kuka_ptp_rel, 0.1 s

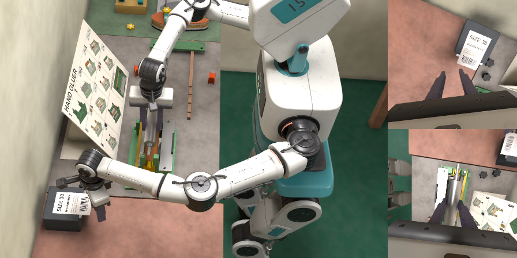R joints 106 5 -100 77 -73 86 -18, 472 26 187, 0 0 -100, 100 -3 0, 37. L joints 88 30 -86 49 -93 91 46, 618 301 115, 0 -1 -100, 46 -89 0, 43. Torso joints 357. Base. Camera 407 1136 1616, -4 -61 -79, -100 -1 5

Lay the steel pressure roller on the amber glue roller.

R: GRIP(0.0)
